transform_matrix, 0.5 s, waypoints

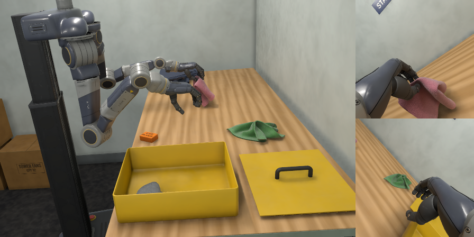R 444 -270 210, 33 8 -94, 91 23 34, 44, tips 15 17 124, 21 77 125, 4 76 125, -12 77 122, -27 79 109. L 622 289 152, 56 -9 -82, -81 13 -57, 7, tips 15 -39 123, 21 -61 125, 3 -60 125, -13 -56 122, -28 -57 109. Base. Camera 233 -1414 639, 13 92 -38, 98 -18 -8
right matrix: -0.243 0.913 0.329 0.444 0.970 0.227 0.084 -0.270 0.002 0.340 -0.941 0.210; gripper: 0.044; thumb: 0.015 0.017 0.124; index: 0.021 0.077 0.125; middle: 0.004 0.076 0.125; ring: -0.012 0.077 0.122; little: -0.027 0.079 0.109
left matrix: -0.160 -0.812 0.561 0.622 -0.987 0.133 -0.090 0.289 -0.002 -0.569 -0.823 0.152; gripper: 0.007; thumb: 0.015 -0.039 0.123; index: 0.021 -0.061 0.125; middle: 0.003 -0.060 0.125; ring: -0.013 -0.056 0.122; little: -0.028 -0.057 0.109
base: 0.000 0.000 0.000

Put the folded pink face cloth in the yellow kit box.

right matrix: -0.243 0.913 0.329 0.444 0.970 0.228 0.084 -0.270 0.002 0.340 -0.941 0.210; ring: -0.013 0.077 0.122; little: -0.027 0.080 0.109
left matrix: 0.009 -0.821 0.571 0.585 -1.000 -0.007 0.006 0.179 -0.001 -0.571 -0.821 0.232; gripper: 0.000; thumb: 0.017 -0.048 0.120; index: 0.020 -0.054 0.123; middle: 0.004 -0.056 0.123
